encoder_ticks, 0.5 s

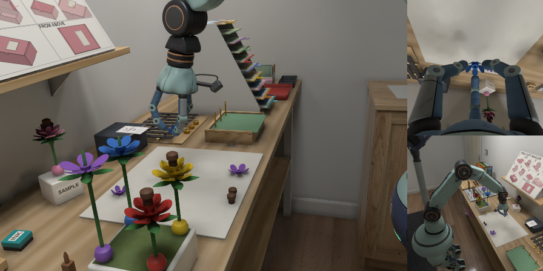R joints 9 30 97 9 35 -89, 556 -70 950, 21 4 -98, 27 96 9, 30, tips 0 -24 146, 21 11 147, -19 11 146. Torso joints 284. Base. Camera 191 677 1236, 34 -87 -36, -94 -33 -7
2148,2387,3147,2147,2445,1034,30,0,-24,146,21,11,147,-19,11,146,284,0,0,2048

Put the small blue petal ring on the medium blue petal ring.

2019,2310,3161,2075,2503,1190,29,0,-24,146,20,11,146,-19,11,146,284,0,0,2048
